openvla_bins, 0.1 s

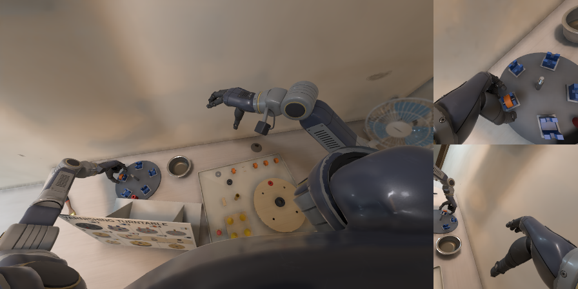R 22 -100 500, -35 30 89, -76 -64 -9, 96, tips 15 -12 123, 21 106 124, 4 106 125, -13 107 122, -28 104 102. L -513 167 778, 19 72 66, -11 69 -72, 38, tips 15 -11 125, 15 -83 126, 7 -44 74, -10 -40 65, -22 -40 59. Base. Head -17 57. Camera 786, 0 -54 -84

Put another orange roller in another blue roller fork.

128 128 128 128 128 128 255 128 128 128 128 128 128 128 128 128 128 128 128 128 128 128 128 125 123 128 128 128 102 128 128 128 128 128 128 128 128 128 128 128 128 128 128 128 128 128 128 128 128
